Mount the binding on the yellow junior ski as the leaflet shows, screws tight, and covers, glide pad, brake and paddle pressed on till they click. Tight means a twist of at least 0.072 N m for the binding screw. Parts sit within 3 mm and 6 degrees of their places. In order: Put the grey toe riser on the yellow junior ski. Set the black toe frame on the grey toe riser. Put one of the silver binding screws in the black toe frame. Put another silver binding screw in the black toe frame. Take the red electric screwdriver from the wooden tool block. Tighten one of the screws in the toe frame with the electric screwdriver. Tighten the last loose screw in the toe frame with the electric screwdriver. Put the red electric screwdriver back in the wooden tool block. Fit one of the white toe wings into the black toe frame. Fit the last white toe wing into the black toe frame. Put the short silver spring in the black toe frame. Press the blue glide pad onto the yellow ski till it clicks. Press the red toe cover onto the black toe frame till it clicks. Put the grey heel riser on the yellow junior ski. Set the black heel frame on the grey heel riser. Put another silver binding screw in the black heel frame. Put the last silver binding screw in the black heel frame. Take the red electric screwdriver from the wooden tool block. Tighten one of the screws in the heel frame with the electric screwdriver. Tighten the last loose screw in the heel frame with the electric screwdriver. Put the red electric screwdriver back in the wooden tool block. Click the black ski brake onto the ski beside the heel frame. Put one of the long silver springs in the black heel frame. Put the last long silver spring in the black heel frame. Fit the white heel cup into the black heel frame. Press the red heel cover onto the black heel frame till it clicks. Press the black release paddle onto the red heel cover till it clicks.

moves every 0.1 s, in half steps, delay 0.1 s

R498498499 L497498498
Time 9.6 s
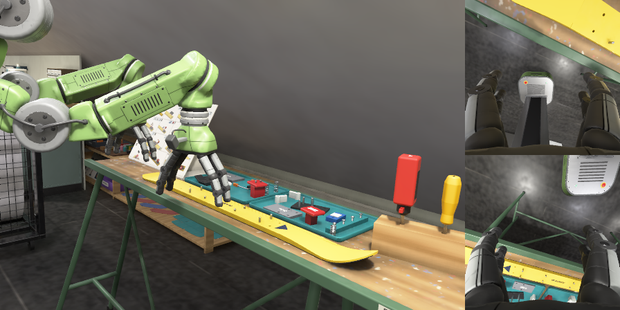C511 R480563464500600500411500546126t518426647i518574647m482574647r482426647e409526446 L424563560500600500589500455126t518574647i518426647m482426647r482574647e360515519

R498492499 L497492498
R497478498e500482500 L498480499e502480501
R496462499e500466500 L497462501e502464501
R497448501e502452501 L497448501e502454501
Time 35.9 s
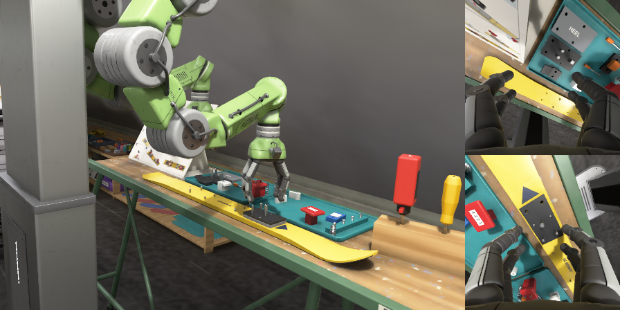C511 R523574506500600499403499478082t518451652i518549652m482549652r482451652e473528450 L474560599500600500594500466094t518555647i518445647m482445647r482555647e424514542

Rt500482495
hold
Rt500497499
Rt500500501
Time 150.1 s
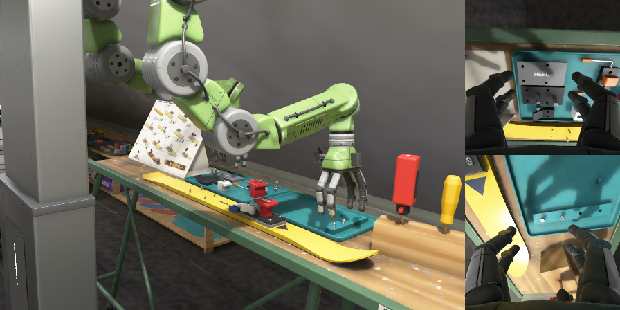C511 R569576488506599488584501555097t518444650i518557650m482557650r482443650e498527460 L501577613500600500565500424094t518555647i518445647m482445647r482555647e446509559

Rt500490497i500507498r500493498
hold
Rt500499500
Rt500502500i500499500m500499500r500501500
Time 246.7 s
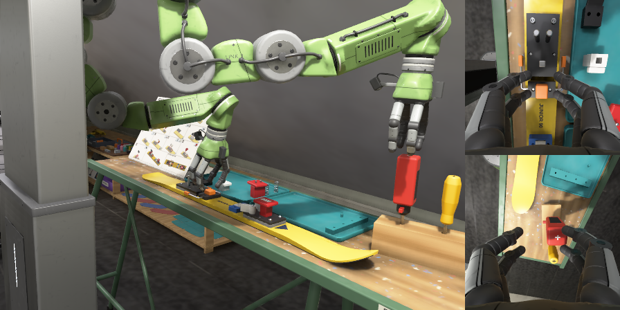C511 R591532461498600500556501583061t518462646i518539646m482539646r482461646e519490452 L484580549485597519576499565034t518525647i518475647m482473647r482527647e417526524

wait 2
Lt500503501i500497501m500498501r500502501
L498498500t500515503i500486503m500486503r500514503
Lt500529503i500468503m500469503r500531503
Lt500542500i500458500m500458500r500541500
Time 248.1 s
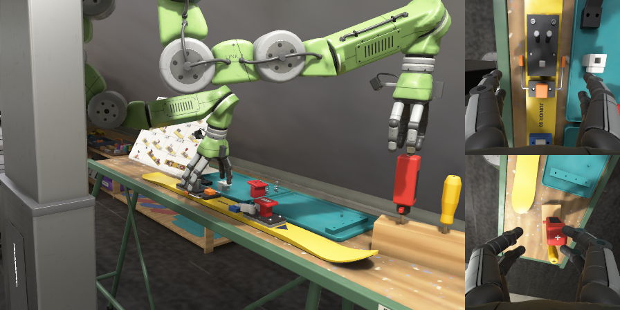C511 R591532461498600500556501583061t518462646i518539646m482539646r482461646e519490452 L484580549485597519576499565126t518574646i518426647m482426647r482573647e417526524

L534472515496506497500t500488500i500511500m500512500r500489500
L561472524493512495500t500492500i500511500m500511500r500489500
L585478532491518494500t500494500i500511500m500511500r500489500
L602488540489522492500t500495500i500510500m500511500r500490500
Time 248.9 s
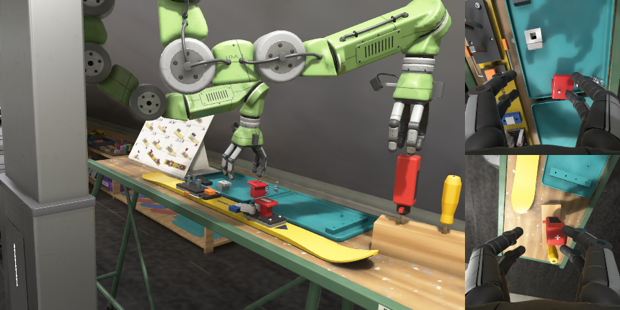C511 R592532461498600500556501583061t518462646i518539646m482539646r482461646e519490452 L514574560493599510588501548085t518553647i518452647m482453646r482548647e444519533

L595496536489520492500t500492498i500513485m500513486r500488485
L574498528491516492500t500491494i500511488m500511490r500489488
L555498521495512493500t500491491i500511493m500510494r500490493
L538498515497508495500t500491488i500510498m500509498r500490498
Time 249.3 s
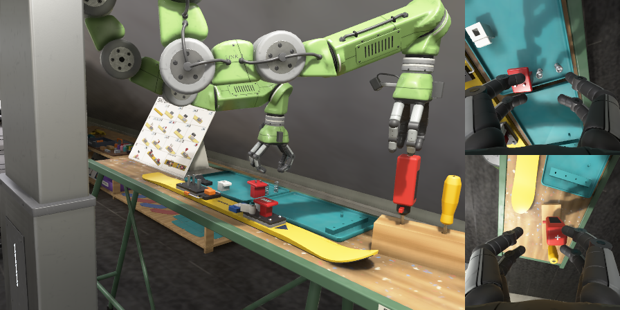C511 R592532461498600500556501583061t518462646i518539646m482539646r482461646e519490452 L535574568498600502594501535058t518542644i518468633m482469632r482532633e463509541

L523496508497504495500t500489490i500506500m500505500r500495500
L507498503499502496500t500491493i500505500m500505500r500495500
Lt500492497i500504500m500504500r500495500
Lt500493499
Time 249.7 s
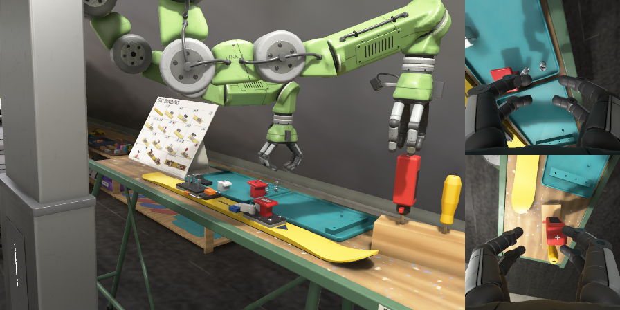C511 R591532461498600500556501583061t518462646i518539646m482539646r482461646e519490452 L541574570500600500595500531036t518529632i518477631m482477631r482524631e468505544

Lt500494500
Lt500496500
L498502502t500499500e504512503
L498516502t500498499i500505498m500506498r500495498e506512503
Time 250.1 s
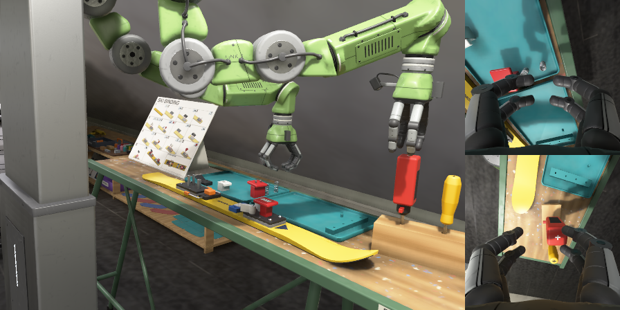C511 R591532461498600500556501583061t518462646i518539646m482539646r482461646e519490452 L541574570501600500595499531026t518522631i518480631m482480630r482519631e468505543

L498530502t500498500i500501500m500501500r500500499
L498540502m500499500r500501500
L496548501i500498501
L496542501
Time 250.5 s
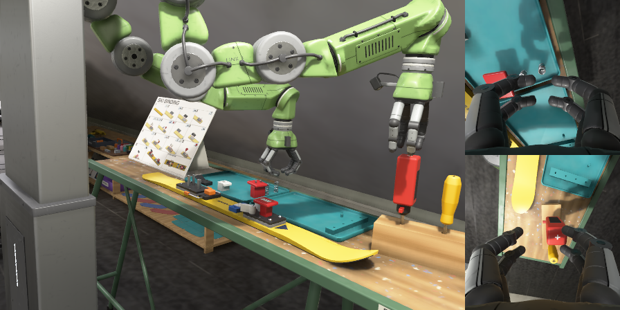C511 R591532461498600500556501583061t518462646i518539646m482539646r482461646e519490452 L541580570500600500595500531022t518520631i518482630m482482630r482518630e469507544

L498530500
L496516499
hold
hold
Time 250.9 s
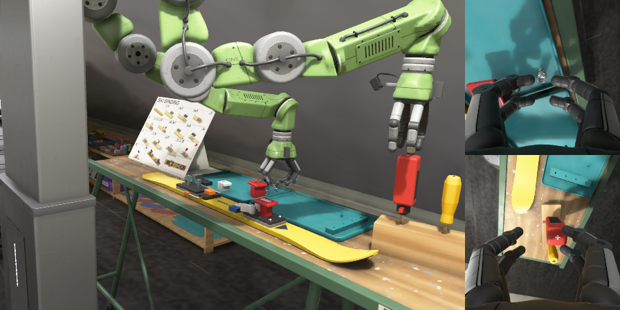C511 R591532461498600500556501583061t518462646i518539646m482539646r482461646e519490452 L541587570500600500595500531022t518519631i518481631m482480630r482519630e470508544

hold
hold
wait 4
L494496499
L494494499
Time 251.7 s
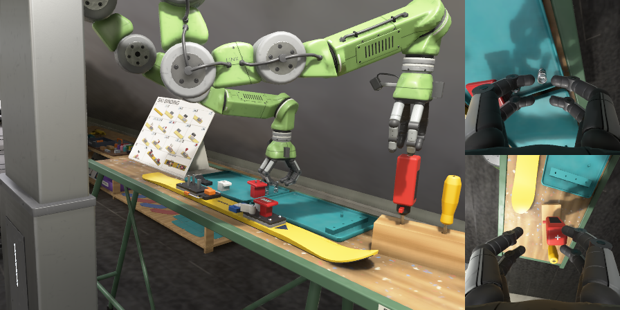C511 R591532461498600500556501583061t518462646i518539646m482539646r482461646e519490452 L541587570500600500595499531022t518519631i518481631m482480630r482519630e469508544

L494496499
hold
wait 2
Lt500494500i500505500m500505500r500495500
hold
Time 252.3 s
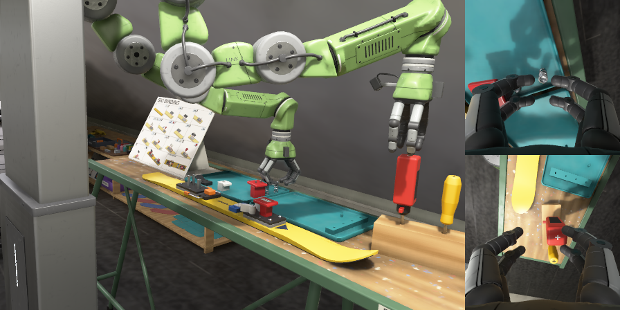C511 R591532461498600500556501583061t518462646i518539646m482539646r482461646e519490452 L541586570501600500595499531022t518519631i518481631m482480630r482519630e469508544

Li500505500r500495500
Lt500497500i500505500m500505500r500495500
Lt500498500i500505500m500505500r500495500
Lt500497500i500505500r500495500
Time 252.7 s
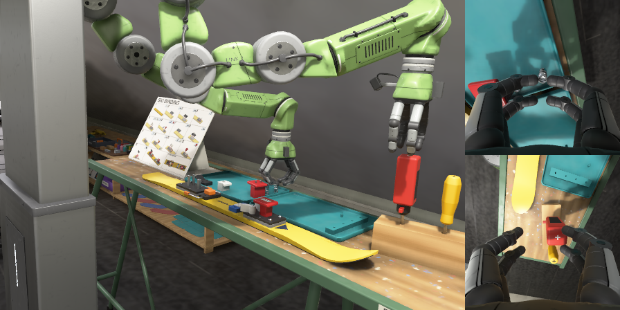C511 R591532461498600500556501583061t518462646i518539646m482539646r482461646e519490452 L541586570501600500595499531010t518513631i518487631m482486630r482513630e469508544

Lt500502499i500500499m500505500r500495500
Lm500505500r500495500
Lr500495500
Lm500505500r500496500
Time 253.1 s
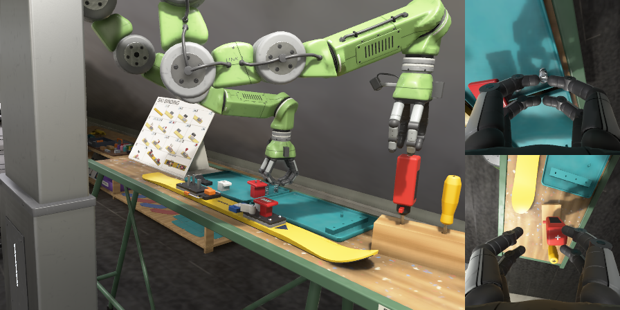C511 R591532461498600500556501583061t518462646i518539646m482539646r482461646e519490452 L541587570500600500595499531011t518514630i518488630m482492630r482507631e469508544

Lt500497500i500503499m500502499r500498499
Li500502501m500502500r500498500
Lt500494501i500504501m500503500
Lt500499500i500501500m500502499r500497499
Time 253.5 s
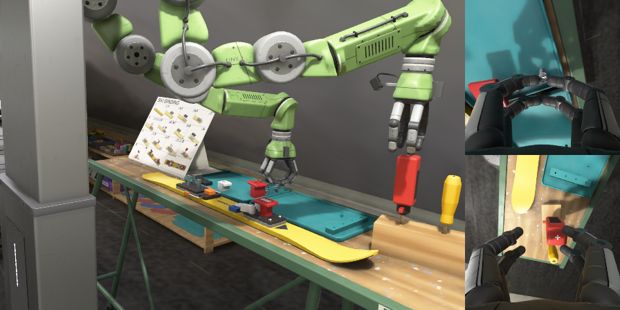C511 R591532461498600500556501583061t518462646i518539646m482539646r482461646e519490452 L541586570501600500595499531008t518513630i518488631m482493631r482506631e469508544

Lt500498499i500503498m500504497r500496497
Li500504497
L496496499
L496490499i500503498
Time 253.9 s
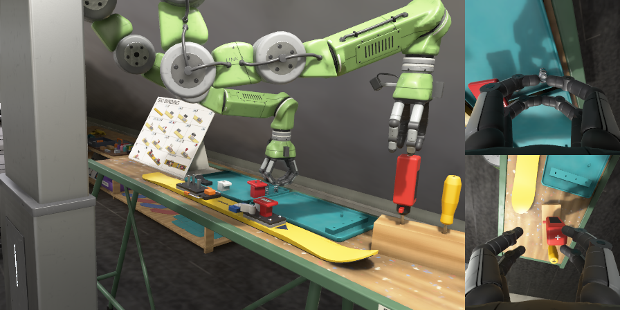C511 R591532461498600500556501583061t518462646i518539646m482539646r482461646e519490452 L541586570500600500595499531008t518512631i518488631m482494631r482506631e469508544

L496484499
L496480501
L492476500500498500500
L490468500500494500500
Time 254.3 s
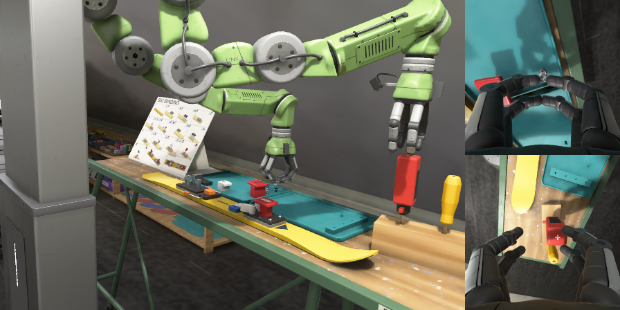C511 R591532461497600500556501583061t518462646i518539646m482539646r482461646e519490452 L541583570501600500595499531008t518512631i518488631m482494630r482506631e468509544

L474462497500484500500
L454456497500472500500
L426458494500456502500
L402462492500438502500
